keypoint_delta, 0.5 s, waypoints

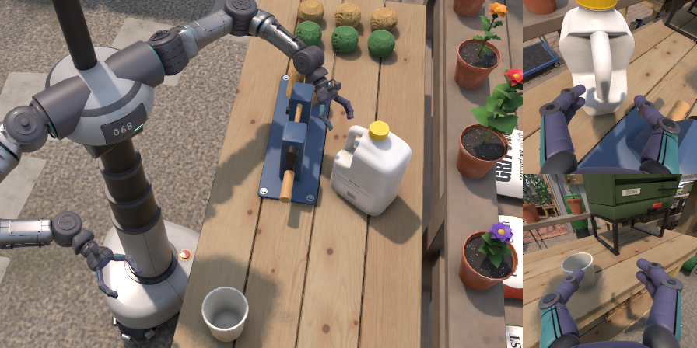R -271 1166 521, 77 21 -61, -62 -1 -79, 56, tips 0 -34 96, 8 33 97, -8 33 97. L 213 1177 971, 47 57 -67, -81 -1 -58, 52, tips 0 32 96, 8 -31 97, -8 -32 97. Camera 1385, 1 83 56, 100 -1 0

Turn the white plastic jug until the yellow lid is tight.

R500499500503501504497501497t500499500i500500500m500501499 L469448511498500498505499504t500500500i500500500m500500499
